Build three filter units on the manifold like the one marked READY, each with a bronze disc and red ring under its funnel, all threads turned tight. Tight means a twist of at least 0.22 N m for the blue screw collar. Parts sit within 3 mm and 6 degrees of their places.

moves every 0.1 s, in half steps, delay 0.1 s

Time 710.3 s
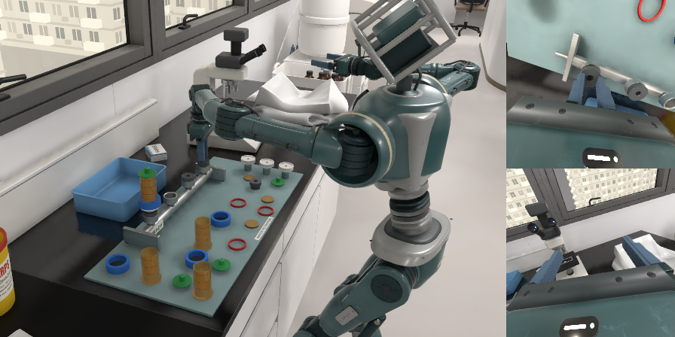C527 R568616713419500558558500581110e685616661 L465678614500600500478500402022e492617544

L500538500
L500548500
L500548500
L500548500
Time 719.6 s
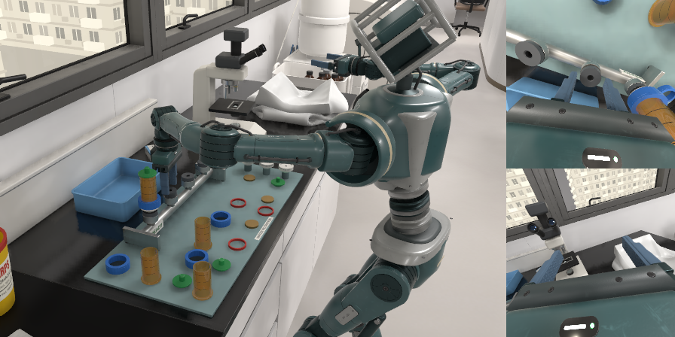C527 R568616713419500558558500581110e685615661 L446677563500600500478500402049e487614500

hold
L500500500500500500473
hold
L500500500
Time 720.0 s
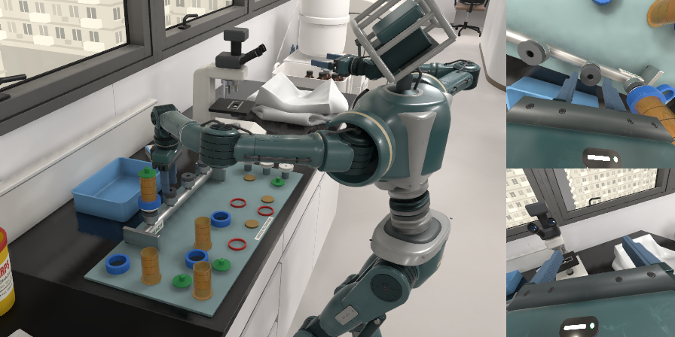C527 R568616713419500558558500581110e685615661 L446677563500600500478500402041e487614500

hold
hold
hold
L500506500
L500516500
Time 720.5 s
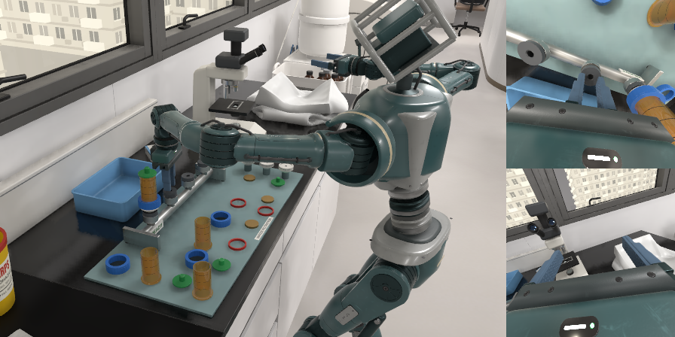C527 R568616713419500558558500581110e685615661 L446677563500600500478500402022e487614500

L500526500
L500534500
L500542500
L500550500
